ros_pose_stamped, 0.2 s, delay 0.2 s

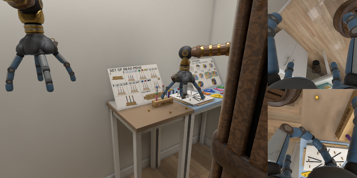R 476 -173 886, 1 0 -100, 87 -49 1, 8, tips 0 -14 163, 126 0 171, 0 14 163, -127 0 172. L 419 572 1091, 0 0 -100, 26 -97 0, 195, tips 0 110 179, 110 0 179, 0 -110 179, -110 0 179. Base. Camera -261 470 1225, 89 -37 -28, -39 -92 -2
right_pose: {position: {x: 0.4760, y: -0.1728, z: 0.8865}, orientation: {x: 0.863, y: 0.505, z: 0.005, w: 0.001}}
right_gripper: {position: 0.0077}
right_thumb: {thumb_x: 0.0000, thumb_y: -0.0136, thumb_z: 0.1626}
right_index: {index_x: 0.1262, index_y: 0.0000, index_z: 0.1715}
right_middle: {middle_x: -0.0001, middle_y: 0.0138, middle_z: 0.1625}
right_ring: {ring_x: -0.1268, ring_y: 0.0001, ring_z: 0.1715}
left_pose: {position: {x: 0.4191, y: 0.5719, z: 1.0905}, orientation: {x: -0.991, y: -0.132, z: 0.001, w: 0.000}}
left_gripper: {position: 0.1954}
left_thumb: {thumb_x: 0.0000, thumb_y: 0.1097, thumb_z: 0.1788}
left_index: {index_x: 0.1098, index_y: 0.0000, index_z: 0.1788}
left_middle: {middle_x: 0.0000, middle_y: -0.1098, middle_z: 0.1788}
left_ring: {ring_x: -0.1098, ring_y: 0.0000, ring_z: 0.1788}
base: {forward: 0.0000, left: 0.0000, turn_left: 0.000}

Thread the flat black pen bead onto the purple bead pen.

right_pose: {position: {x: 0.5236, y: -0.1687, z: 0.9560}, orientation: {x: 0.772, y: 0.635, z: 0.002, w: 0.001}}
right_gripper: {position: 0.0000}
right_thumb: {thumb_x: 0.0000, thumb_y: -0.0113, thumb_z: 0.1610}
right_index: {index_x: 0.1260, index_y: 0.0000, index_z: 0.1716}
right_middle: {middle_x: -0.0001, middle_y: 0.0102, middle_z: 0.1600}
right_ring: {ring_x: -0.1265, ring_y: 0.0001, ring_z: 0.1717}
left_pose: {position: {x: 0.4193, y: 0.5720, z: 1.0905}, orientation: {x: -0.991, y: -0.132, z: 0.001, w: 0.001}}
